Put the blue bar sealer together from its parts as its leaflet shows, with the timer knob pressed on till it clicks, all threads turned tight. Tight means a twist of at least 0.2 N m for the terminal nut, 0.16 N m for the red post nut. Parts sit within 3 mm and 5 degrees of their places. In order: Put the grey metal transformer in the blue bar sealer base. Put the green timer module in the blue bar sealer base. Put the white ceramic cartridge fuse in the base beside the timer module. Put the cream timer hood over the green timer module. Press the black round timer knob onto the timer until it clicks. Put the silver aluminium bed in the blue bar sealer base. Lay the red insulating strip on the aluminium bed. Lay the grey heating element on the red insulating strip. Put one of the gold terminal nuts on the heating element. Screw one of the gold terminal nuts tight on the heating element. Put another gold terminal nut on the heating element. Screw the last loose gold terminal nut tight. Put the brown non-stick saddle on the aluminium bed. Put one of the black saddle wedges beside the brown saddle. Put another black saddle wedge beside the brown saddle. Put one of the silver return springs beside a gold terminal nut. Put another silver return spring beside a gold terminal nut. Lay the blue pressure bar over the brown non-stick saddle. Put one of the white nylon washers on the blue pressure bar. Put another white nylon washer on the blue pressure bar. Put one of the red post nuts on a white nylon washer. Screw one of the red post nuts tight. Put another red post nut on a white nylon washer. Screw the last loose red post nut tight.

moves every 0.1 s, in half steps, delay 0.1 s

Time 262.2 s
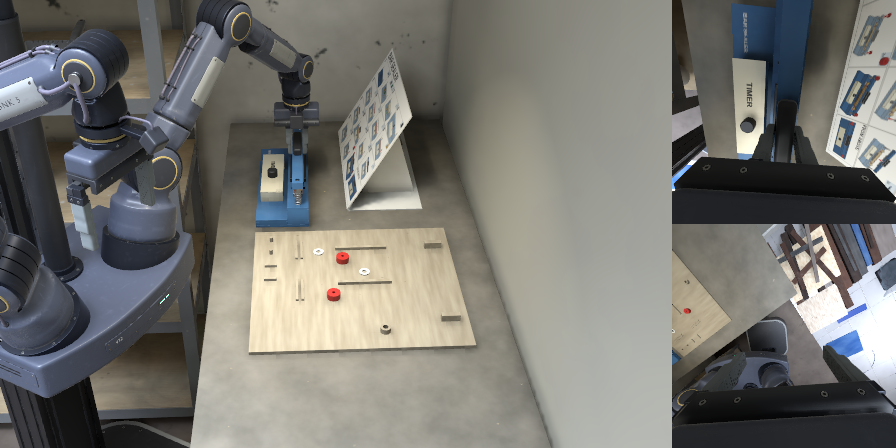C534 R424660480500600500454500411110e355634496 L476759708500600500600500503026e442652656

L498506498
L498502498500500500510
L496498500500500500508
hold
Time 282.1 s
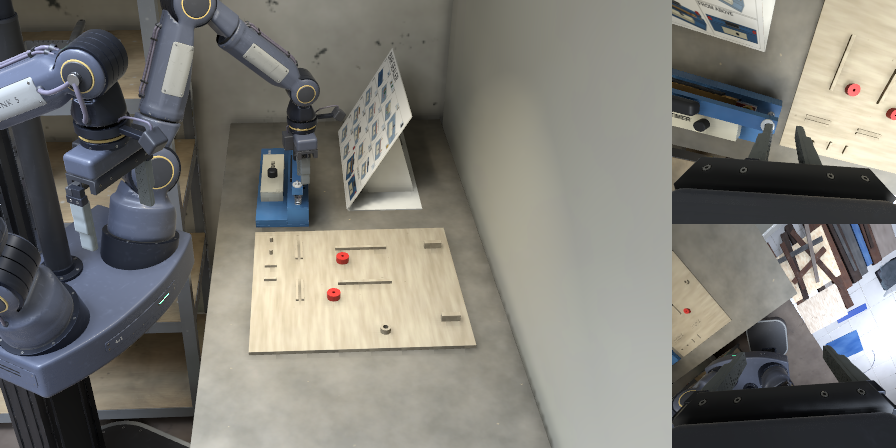C534 R424660480500600500454500411110e355633496 L482750659500600501528501404031e426638644

L528520450498432500500
L529524452500430498500
L529524452500430498500
L528524450500430500500
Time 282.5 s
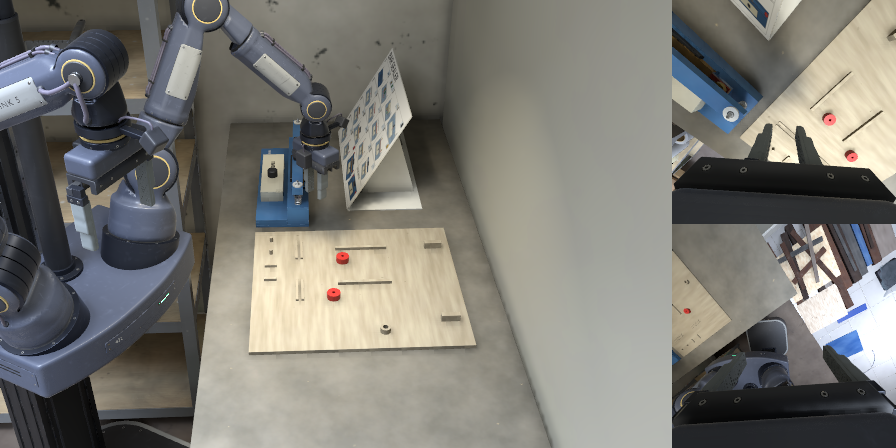C534 R424660480500600500454500411110e355633496 L489755648500600500571500429040e433641643

L527524452500430500500
L528526450500430498500
L528524450500430498500
L528524450500430500500
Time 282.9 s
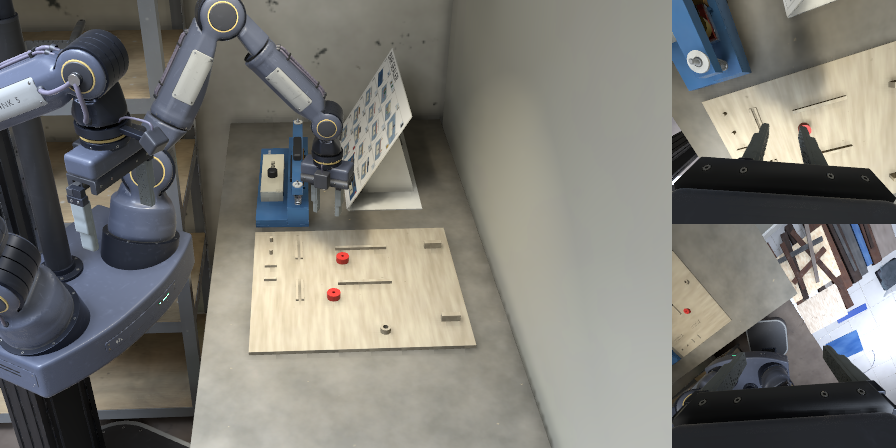C534 R424660480500600500454500411110e355633496 L496761638500600500596500473041e442644641

L530526450500430498500
L530530450500436498500e544522475
L521534462500456500500
L512536477500478500500
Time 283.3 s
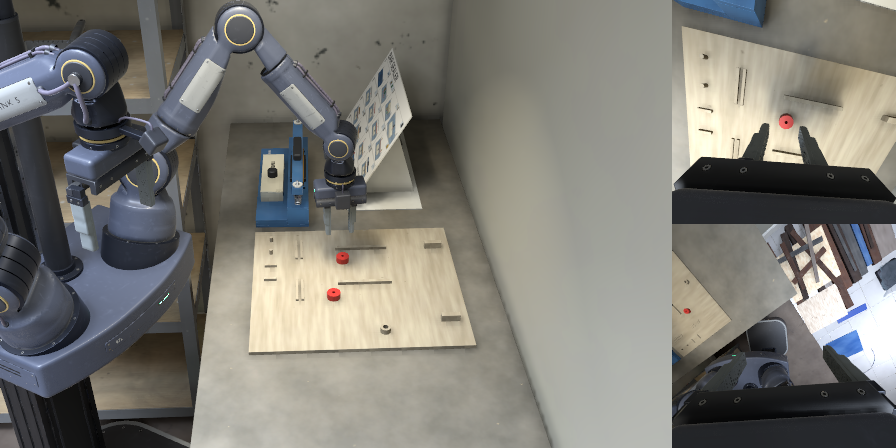C534 R424660480500600500454500411110e355633496 L502767627500600500598500520041e451648635

L503522490
hold
hold
hold
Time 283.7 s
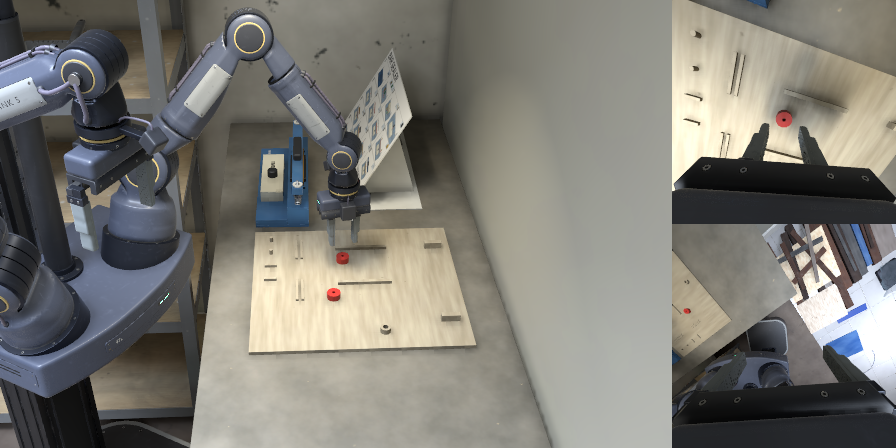C534 R424660480500600500454500411110e355633496 L504771625500600501597500526041e456651633

hold
L498520500
L498540502
L500544502
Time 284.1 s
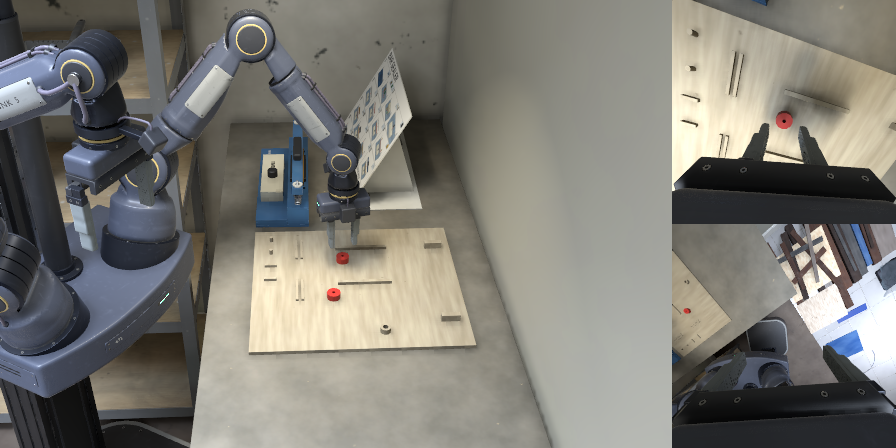C534 R424660480500600500454500411110e355633496 L503774625499600500597500525041e457652633

L500538500
L498534500
L498528500
L498514500
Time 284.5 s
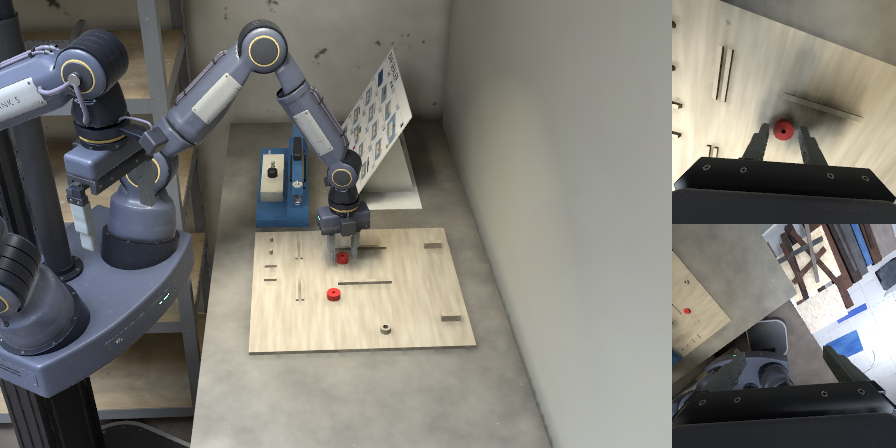C534 R424660480500600500454500411110e355633496 L504783625499600500597500525041e463657632

L498504500
hold
hold
L498498500500500498479
hold
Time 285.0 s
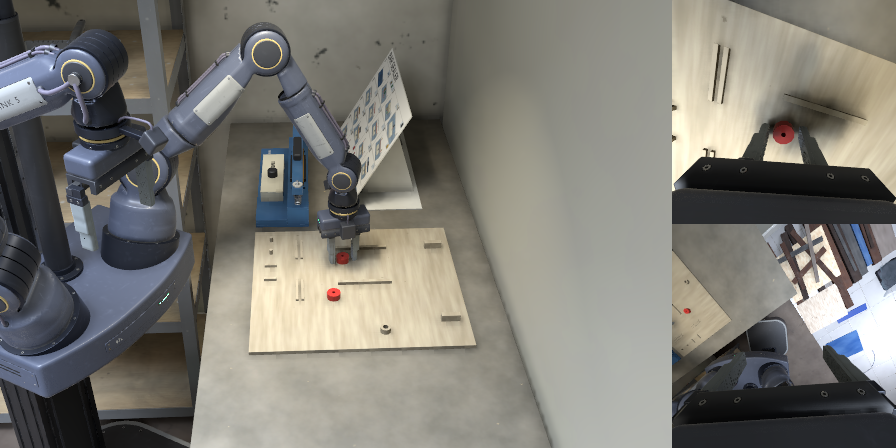C534 R424660480500600500454500411110e355633496 L504784626500600500597500525041e464658632

hold
hold
hold
hold
hold
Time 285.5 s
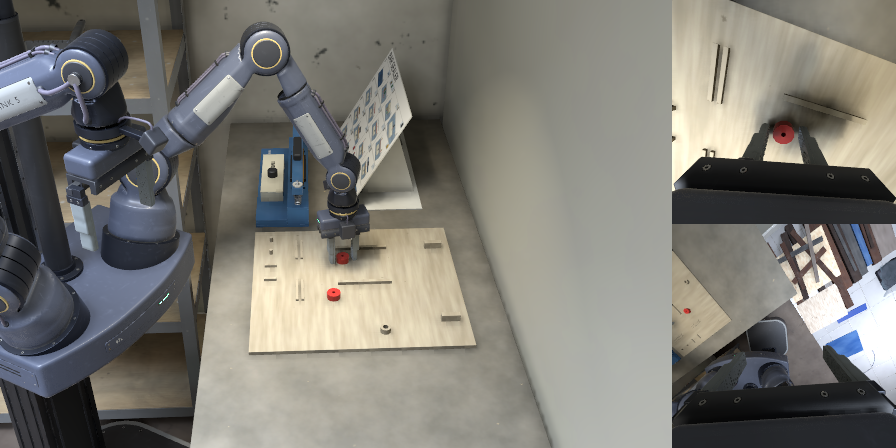C534 R424660480500600500454500411110e355633496 L504784625500600500597499525041e464658632

hold
hold
hold
L499476508500498500500
L498454524500494500500
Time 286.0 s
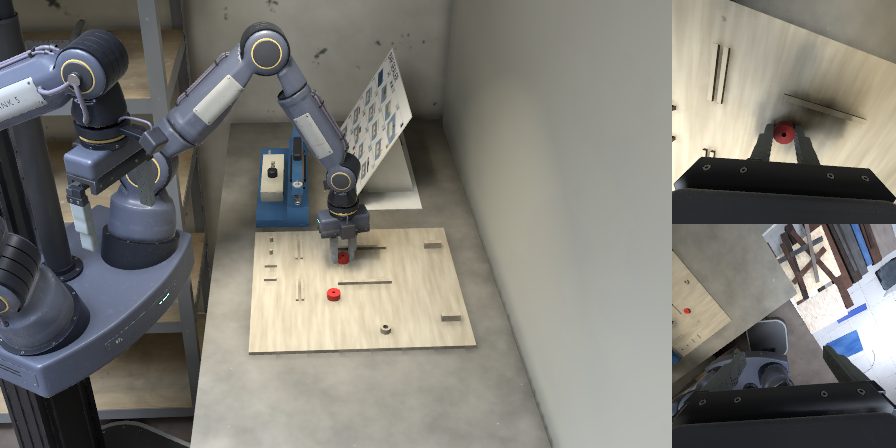C534 R424660480500600500454500411110e355633496 L504784626500600500597500526029e464658632

L497450564498480500500
L493462601498462500500
L495468625500446500500
L494470631500434500500
